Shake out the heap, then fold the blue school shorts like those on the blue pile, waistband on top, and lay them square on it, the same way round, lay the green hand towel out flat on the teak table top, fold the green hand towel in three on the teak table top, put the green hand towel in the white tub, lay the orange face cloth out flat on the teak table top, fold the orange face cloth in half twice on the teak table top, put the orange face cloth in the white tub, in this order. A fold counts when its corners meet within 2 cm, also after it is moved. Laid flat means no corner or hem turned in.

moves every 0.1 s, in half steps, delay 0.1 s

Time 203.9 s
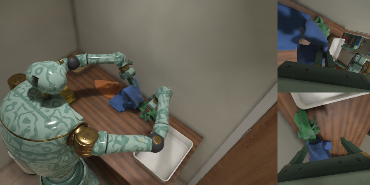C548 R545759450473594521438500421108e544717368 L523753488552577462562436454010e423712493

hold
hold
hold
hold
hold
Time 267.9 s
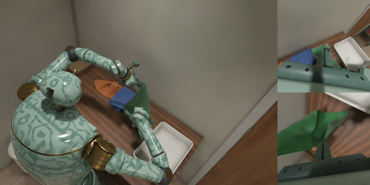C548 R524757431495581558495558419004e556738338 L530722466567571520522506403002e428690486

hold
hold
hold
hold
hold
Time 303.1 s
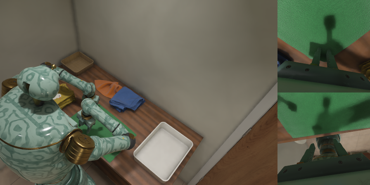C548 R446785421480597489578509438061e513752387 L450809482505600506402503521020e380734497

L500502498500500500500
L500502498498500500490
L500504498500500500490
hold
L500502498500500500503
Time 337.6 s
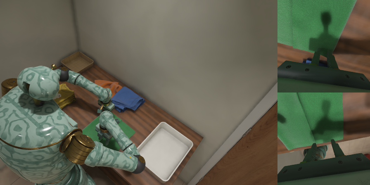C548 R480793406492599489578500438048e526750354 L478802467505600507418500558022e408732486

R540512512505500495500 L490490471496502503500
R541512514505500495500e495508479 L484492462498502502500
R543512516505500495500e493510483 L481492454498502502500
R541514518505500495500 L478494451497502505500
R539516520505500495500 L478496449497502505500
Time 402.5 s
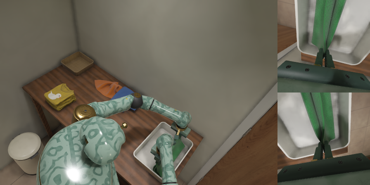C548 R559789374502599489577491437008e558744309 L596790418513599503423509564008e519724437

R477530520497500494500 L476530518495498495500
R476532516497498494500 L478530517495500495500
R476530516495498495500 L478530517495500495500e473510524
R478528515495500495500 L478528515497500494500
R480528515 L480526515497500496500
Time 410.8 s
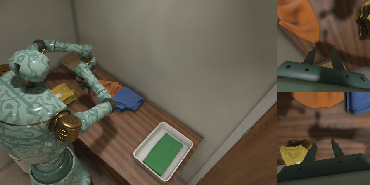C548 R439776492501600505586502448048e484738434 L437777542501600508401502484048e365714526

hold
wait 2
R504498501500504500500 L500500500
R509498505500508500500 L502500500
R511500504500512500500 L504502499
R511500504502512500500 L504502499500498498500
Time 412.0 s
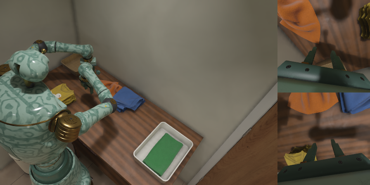C548 R444776495501600506576503435048e485737434 L438778543501600507402503482048e367714526

R515500508502516500500 L504504499500498498500
R515500508500518500500 L506504501
R517500508500518500500 L504504501
R517502508502518500500 L504504501500498498500
R518502509502518500500 L506504501
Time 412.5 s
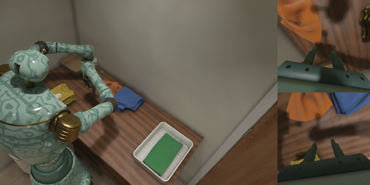C548 R449777497502600506564503423048e486736434 L440779543502600507402503481048e368715526

R518502509502520500500 L506506501
R518500509502520500500 L504506501500498500500
R520500509502520500500 L504506501498498498500
R520502509502520500500 L506506499498498498500
R518504509500520500500 L506506499
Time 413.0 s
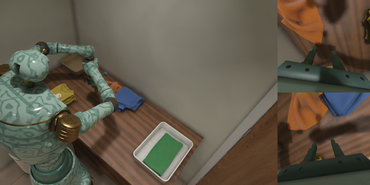C548 R454777500504600507548504412048e487735434 L441781544503600506402504480048e369717525

R518502509500522500500 L504506501500498498500
R518502509502522500500 L505508503500498498500
R518504509502522500500 L505508503500498498500
R518504509500520500500 L506506501500498500500
R518504509500520500500e496504501 L506506501500498500500
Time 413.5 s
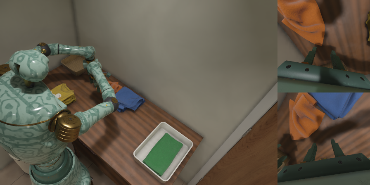C548 R459779503505600507529505405048e487734434 L443784544504600505403505478048e371718524

R517504508502522502500 L504508501498498500500
R517506508500522502500 L504510501498498498500
R518504509500520502500 L504508501500498498500
R516506510500520502500 L504508501500498500500
R515506508500520502500 L504508501500498500500
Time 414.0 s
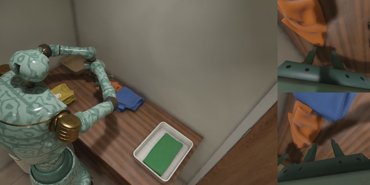C548 R464780506504600506510505401048e486735435 L444786545505600504403505476048e373720523

R515508508500520502500 L504510501498498500500
R515508508500520502500 L504510501
R515508508500520502500 L504510501500498500500
R513508508502518500500 L504508501500498498500
R513508506502516500500 L504508501498498498500
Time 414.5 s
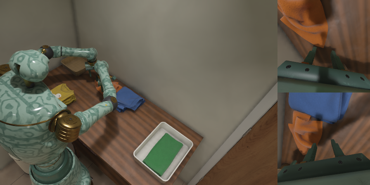C548 R468783508503600505490505401048e485734436 L446789546504600503404505474048e375722522

R513508506500518502500 L504510501
R511508506500518502500 L504510501500498500500
R511508506500516502500 L502508502
R511506506500514502500 L500508502500498500500
R511506506500514500500 L502508502
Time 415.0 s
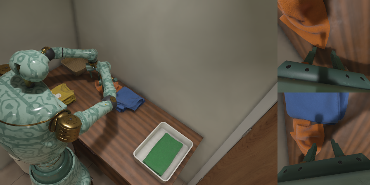C548 R472785510503600505475505403048e484734436 L447792546505600502404505472048e377723521

R509508505500514500500 L504506501500498500500
R509506503500512502500 L504506499
R509506503500512502500 L502506500
R509506505500512500500 L500506502
R507504505502510500500 L500506502498498498500
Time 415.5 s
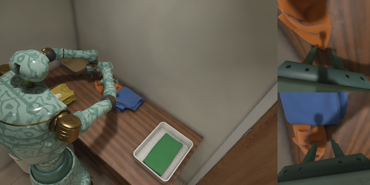C548 R474787512502600504463505407048e483734437 L448794547505600502404505471048e379724520

hold
R500500498 L502500498500500500500
R500500498
hold
R500502500
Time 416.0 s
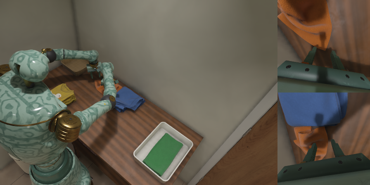C548 R475788512502600505460506409048e483734437 L448795547505600501405505471048e379725520

R502510498 L498504502
R505522495500498500500 L499510504
R509532495498496500500 L501518506500502500500
R510538497498496500500 L503522506
R508542497500494500500 L501526506500502500500
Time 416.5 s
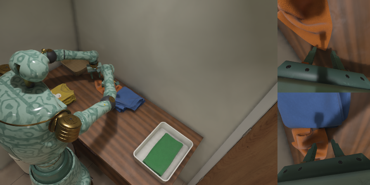C548 R477793512502600504461505408048e481736437 L448798548505600501404505472048e381727519

R503546495 L499530504
R504544497500496500500 L500530502502502500500
R502540498 L500532500
R500534498 L500530498
R500528498 L500524500
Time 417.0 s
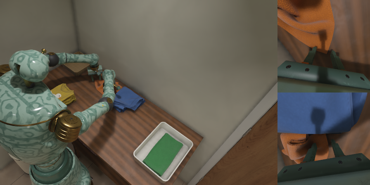C548 R478805511501600504465504407048e478740437 L448807549505600501404505473048e384731516

R498516498 L498514500
hold
hold
hold
R500500500 L500500500
R500502500 L500502500
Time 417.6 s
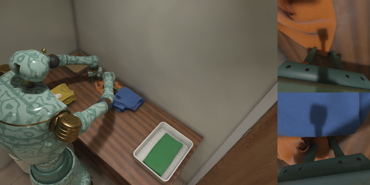C548 R478808511502600504464505407048e477741437 L448809549505600502404505473048e384732515

R500504500 L500504498
L502506498
L502506500
R500504498500500500500 L500506500
R500504500500500500495 L500508500500500500494
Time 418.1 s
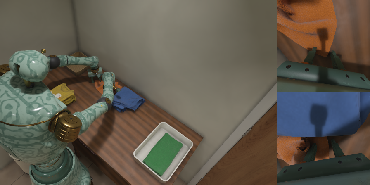C548 R478809511502600505464505407048e477741437 L448810549505600502404505473048e385733514

R500504502 L502508502
R503506506498500500493 L507506503500500500494
R503506508 L509506503
R503504506498500500492 L507506503500500500490
R503504506 L507506503500500500490
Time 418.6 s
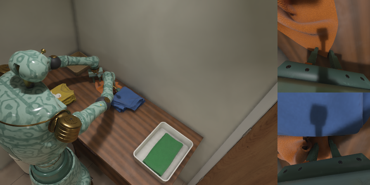C548 R478809513502600505464505407028e474739439 L450810549505600502404506473027e388733513

R503506504500500500496 L504506501500500500497
R503506506 L506506501
R503504506500500500494 L506506501500500500492
R503504506 L509506503
R503504506498500500494 L507506503498498502496
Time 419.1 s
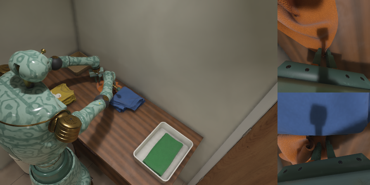C548 R479808514502600505464506407017e472738441 L451810549506600502404506473016e391733511

R503506506 L506504501
R503504506500500500494 L506506501500500500494
R503504506500500500494 L506506501500500500494
L504506501500500500500
hold
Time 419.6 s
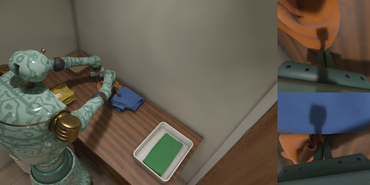C548 R479808516502600505464505407006e468734444 L453810550505600502404505473006e396732507

R504506499 L502504500
R504506499498500500490
hold
R502504498 L500506498
hold
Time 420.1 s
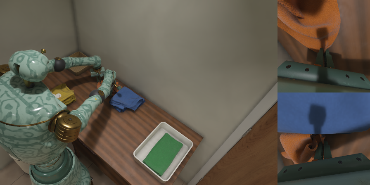C548 R479808516502600505464505407005e466733445 L453810550505600502404506473006e396732507

R502506498500500500500
hold
hold
hold
R487502494 L487504496500496500500
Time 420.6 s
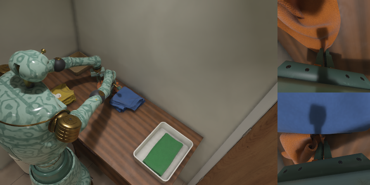C548 R479808516502600505464505407005e467733445 L453810550505600502404506473006e396732508

R472500490500502498500 L474500492500492502500
R462498488 L466496487500490502500
R457494486498502500500 L463494485500490502500
R459488484498504500500 L461488486500490502500
R465484483 L463484485500488502500
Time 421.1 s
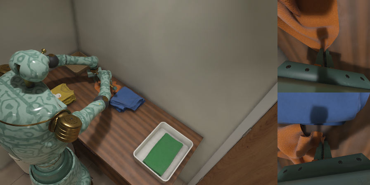C548 R470807513503600504462505408005e473741439 L445808547504600504406505466006e379732517

R473482482500504500500 L463480483498486500500
R477478481500506500500 L465476481498486500500
R481472479498506500500 L465470481498484500500
R485466480498508500500 L465464481498482500500
R487458480500508500500 L467456481498482500500
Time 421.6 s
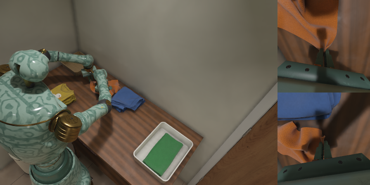C548 R464800508504600504458505410005e478743435 L436801543504600504412505452006e365728523

R489452481500508502500 L469450480498482500500
R489448481500510502500 L470448478498480500500
R489446483500510500500e524476498 L472446476498480500500e466460513
R489446483500508500500 L476446475498482500500
R491446481498508502500 L478446475498484500500
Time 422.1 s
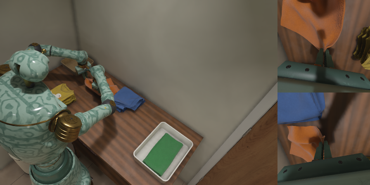C548 R461786503504600504451506413005e485739433 L428787537504600504422505438006e355719527

R491446481498508502500 L482444474498486500500
R495444482500508500500 L482442474498488500500
R497444482500508500500 L482444474500488500500
R499442480500508500500 L484444474500488500500
R499444480500506500500 L488444475498488500500
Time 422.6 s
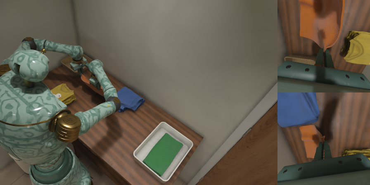C548 R460771498503600504445505417005e492730433 L423772530504600504430506429006e349710528

R501446482500506502500 L489446479498488500500
R503448481498506502500 L491448481498490500500
R503448481498506500500 L493450481498492500500
R505450481e516464496 L497452480
R506454483500502500500 L499454478500496500500
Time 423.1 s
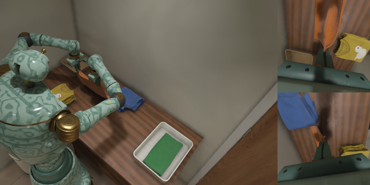C548 R461757493503600504441505419005e497719431 L421758525504600504436505424006e347701528

R508456483500504500500 L503456479
R509458480 L505458479500496500500
R509462482500502500500 L505462481
R510466484 L508466483
R510468484500502500500 L508468485498498500500
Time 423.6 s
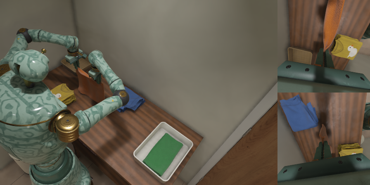C548 R463746488503600504440505420005e502710429 L423747520504600504438505422006e348694528

R508472487 L506472487498496500500
R505482493500502500500 L503484491
hold
hold
hold
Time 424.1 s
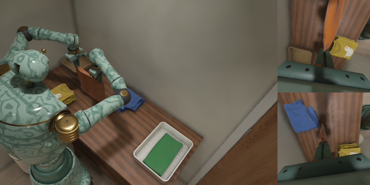C548 R464743486503600504439505421004e503707427 L423744518504600503439505421006e350692527

hold
L500498498
hold
hold
hold
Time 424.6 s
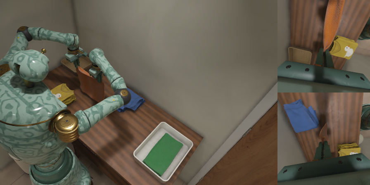C548 R464743486503600504439505421004e503707427 L423744518504600503439505421006e350692527

R498500498500502500500
hold
R500498498
hold
hold
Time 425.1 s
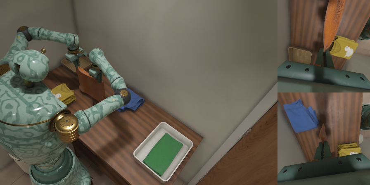C548 R464743486503600504439505421004e503707427 L423744518504600503439505421006e350692527

hold
hold
hold
hold
hold
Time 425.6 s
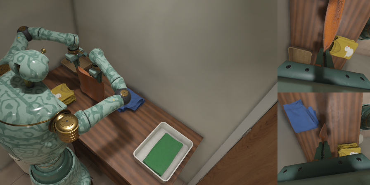C548 R464743486503600504439505421004e503707427 L423744518504600503439505421006e350692527

hold
hold
hold
hold
hold
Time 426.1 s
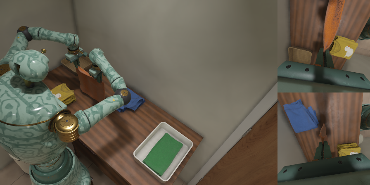C548 R464743486503600504439505421004e503707427 L423744518504600503439505421006e350692527

hold
hold
hold
hold
hold
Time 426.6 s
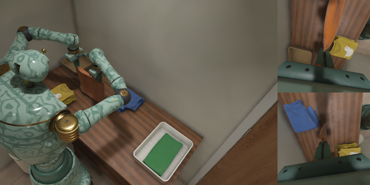C548 R464743486503600504439505421004e503707427 L423744518504600503439505421006e350692527

hold
hold
hold
hold
hold
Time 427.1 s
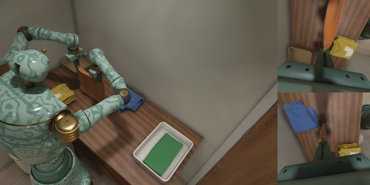C548 R464743486503600504439505421004e503707427 L423744518504600503439505421006e350692527

hold
hold
hold
hold
hold
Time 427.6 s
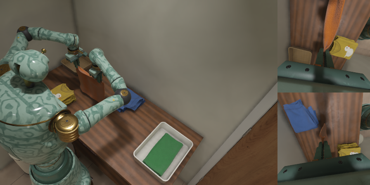C548 R464743486503600504439505421004e503707427 L423744518504600503439505421006e350692527

hold
hold
hold
hold
hold
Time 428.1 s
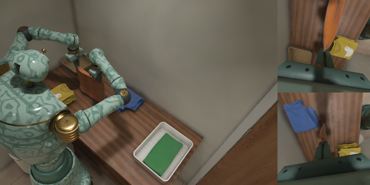C548 R464743486503600504439505421004e503707427 L423744518504600503439505421006e350692527

hold
hold
hold
hold
hold
hold
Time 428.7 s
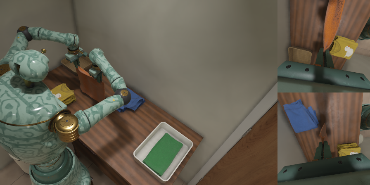C548 R464743486503600504439505421004e503707427 L423744518504600503439505421006e350692527

hold
hold
hold
R511500492 L509500493
R520500487 L520500485
R528500482 L526500482502500502500
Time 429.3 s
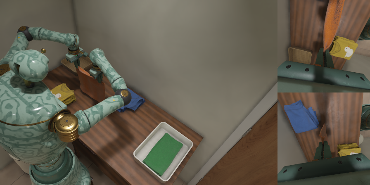C548 R466743485503600504439505421004e505707425 L426744517504600503439505421006e352691527

R529500479e519510477 L527500480
R529500477 L529500479
R531502477 L529500479
R533504477 L531502477
R535504475500502500500 L535504475
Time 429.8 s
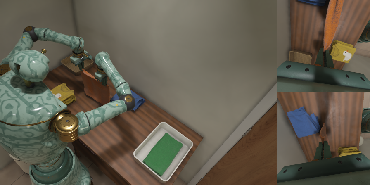C548 R475744479503600504439505421005e510709418 L434744511503600504439505421006e361690526

R538506472 L538508472
R540510470 L540510470
R538514472 L538514472
R533520475e513524468 L533520475
R523532476e510536470 L523532476502500498500
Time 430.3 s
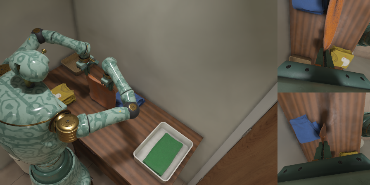C548 R485747472503600504438505421005e515713408 L444748504503600504439505421006e373691523

R513542478502500498500 L513542478504500497500
R496546474503500495500 L496544474504500497500
R481542470503502495500 L481542470503500495500
R475540467504502497500 L473540468
R473538466 L471538466502498498500
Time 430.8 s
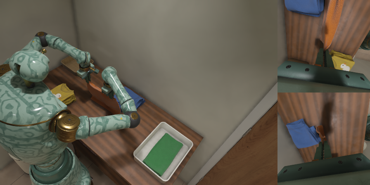C548 R484759465506600507439509422004e517723401 L442760497505600507439509422006e374697524

R472538464502500498500 L472538464504498497500
R472538462504500497500 L472536462
R470536462e496534476 L470536462502500498500
R470536462502502498500 L470538462
R470538464502502498500 L472538464502500500500
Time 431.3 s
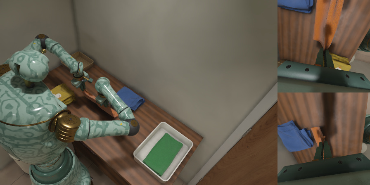C548 R476769455507599509439512422004e516731394 L435770487507599509439512421006e373702525

R472540464 L470540464502500500500
R474540463502500500500 L472538464
R473538466 L472538464502500500500
R473538466502500498500 L475538465
R475538467e487534480 L475538467
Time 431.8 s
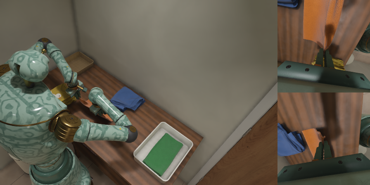C548 R468780445508599511439513422004e514738389 L427781477508599511439514422006e376709524

R475538467500500500500 L475538467
R475536467 L475536467
R477536469 L475536469498500500500e505538493
R477536471498500500500 L477536471e503540493
R480534473 L480534473
